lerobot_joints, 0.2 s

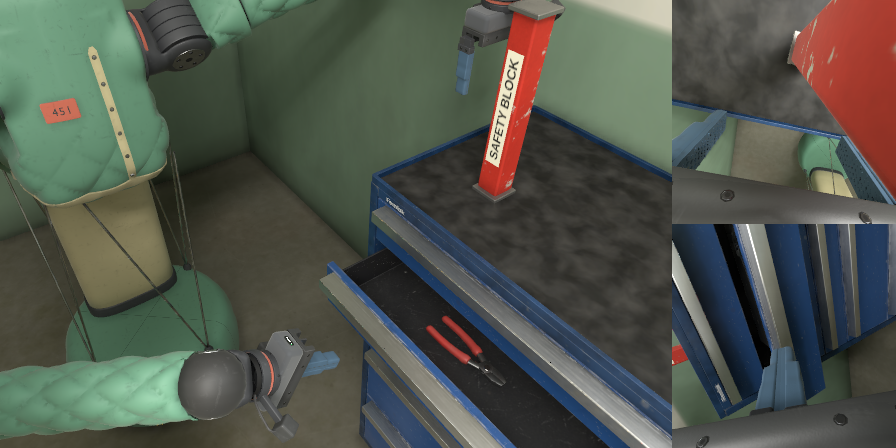R joints 69 27 -74 88 112 -46 43, 842 131 130, -1 87 -49, 0 -49 -87, 0. L joints 143 69 -127 98 108 -100 25, 690 568 418, 0 0 -100, 0 -100 0, 110. Torso joints 547. Camera 1261 -144 848, -62 43 -66, 57 82 0
{"right_j1.pos": 69.3, "right_j2.pos": 27.0, "right_j3.pos": -73.8, "right_j4.pos": 88.5, "right_j5.pos": 111.6, "right_j6.pos": -46.4, "right_j7.pos": 42.6, "right_grip.pos": 0, "left_j1.pos": 142.8, "left_j2.pos": 69.2, "left_j3.pos": -127.0, "left_j4.pos": 98.2, "left_j5.pos": 108.2, "left_j6.pos": -100.5, "left_j7.pos": 25.0, "left_grip.pos": 100, "t1.pos": 547.1}

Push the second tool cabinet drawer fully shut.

{"right_j1.pos": 61.6, "right_j2.pos": 23.9, "right_j3.pos": -69.0, "right_j4.pos": 86.4, "right_j5.pos": 114.8, "right_j6.pos": -41.7, "right_j7.pos": 34.0, "right_grip.pos": 0, "left_j1.pos": 142.7, "left_j2.pos": 69.2, "left_j3.pos": -127.0, "left_j4.pos": 98.2, "left_j5.pos": 108.2, "left_j6.pos": -100.5, "left_j7.pos": 25.0, "left_grip.pos": 100, "t1.pos": 547.2}
